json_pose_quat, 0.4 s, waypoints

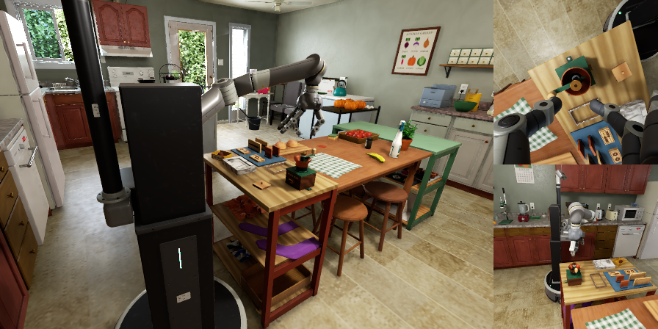R 95 -649 1078, 0 0 -100, 34 94 0, 44, tips 0 -34 175, 30 120 161, 0 33 178, -30 121 160. Base. Camera -796 77 1362, 83 -40 -38, -42 -91 3
{"arm": {"position": [0.095, -0.649, 1.078], "rotation": [0.001, -0.174, -0.985, -0.001], "gripper": 0.044, "thumb": [0.000, -0.034, 0.175], "index": [0.030, 0.120, 0.161], "middle": [0.000, 0.033, 0.178], "ring": [-0.030, 0.121, 0.160]}, "base": [0.000, 0.000, 0.000]}

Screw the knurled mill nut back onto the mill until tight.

{"arm": {"position": [0.094, -0.649, 1.080], "thumb": [0.000, -0.035, 0.176], "index": [0.030, 0.125, 0.157], "ring": [-0.030, 0.125, 0.157]}}
